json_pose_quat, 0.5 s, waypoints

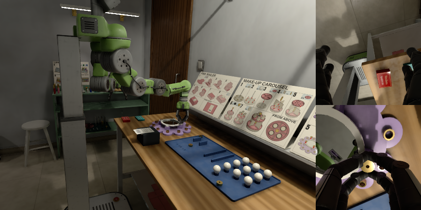R 617 45 74, 0 0 -100, 86 -51 0, 0, tips 19 -4 146, 18 4 145, -18 5 146, -18 -6 146. L 270 564 151, 0 0 -100, 95 -31 0, 126, tips 18 74 147, 18 -74 147, -18 -74 147, -18 74 147. Base. Camera -130 -1120 539, 41 88 -25, 91 -42 4
{"right": {"position": [0.617, 0.045, 0.074], "rotation": [0.001, -0.868, -0.497, 0.000], "gripper": 0.000, "thumb": [0.019, -0.004, 0.146], "index": [0.018, 0.004, 0.145], "middle": [-0.018, 0.005, 0.146], "ring": [-0.018, -0.006, 0.146]}, "left": {"position": [0.270, 0.564, 0.151], "rotation": [0.002, -0.810, -0.587, 0.000], "gripper": 0.126, "thumb": [0.018, 0.074, 0.147], "index": [0.018, -0.074, 0.147], "middle": [-0.018, -0.074, 0.147], "ring": [-0.018, 0.074, 0.147]}, "base": [0.000, 0.000, 0.000]}

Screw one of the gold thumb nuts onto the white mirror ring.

{"right": {"position": [0.617, 0.045, 0.066], "rotation": [0.001, -0.910, -0.415, -0.001], "thumb": [0.019, 0.010, 0.139], "index": [0.018, -0.015, 0.136], "middle": [-0.018, -0.014, 0.136], "ring": [-0.018, 0.013, 0.136]}, "left": {"position": [0.269, 0.564, 0.151]}}
